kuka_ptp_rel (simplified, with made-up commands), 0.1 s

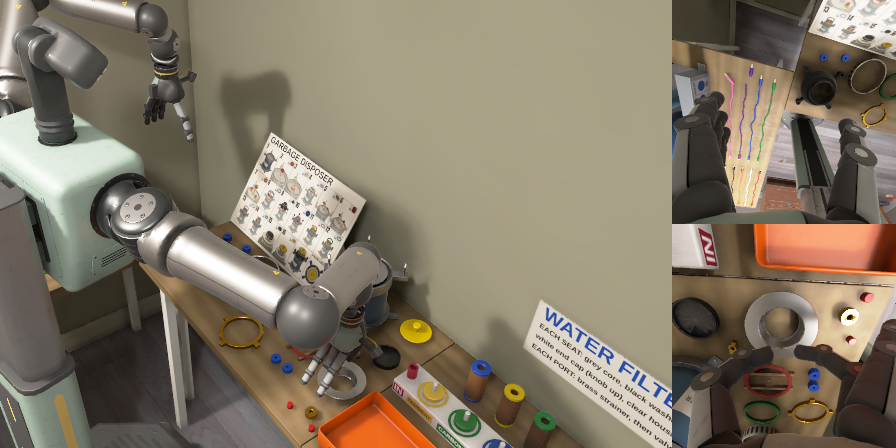R joints 112 89 -131 113 -72 -6 -65, 358 -490 82, -1 1 -100, -100 4 1, 21, tips 0 -20 129, 23 102 130, 0 18 131, -23 102 129. L joints 140 40 -127 114 -74 33 -114, 477 235 349, 0 0 -100, 0 -100 0, 126, tips 0 76 145, 23 -74 147, 0 -74 147, -23 -74 147. Torso joints 775. Base. Camera -437 -1033 1201, 64 48 -60, 64 -76 7

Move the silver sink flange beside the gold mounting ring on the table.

R: GRIP(70.6)
R: SET_thumb({thumb_x 0.0, thumb_y -19.2, thumb_z 7.3})
R: SET_index({index_x 0.0, index_y -8.7, index_z 5.6})
R: SET_middle({middle_x 0.0, middle_y 20.3, middle_z 7.3})
R: SET_ring({ring_x 0.0, ring_y -6.1, ring_z 4.1})
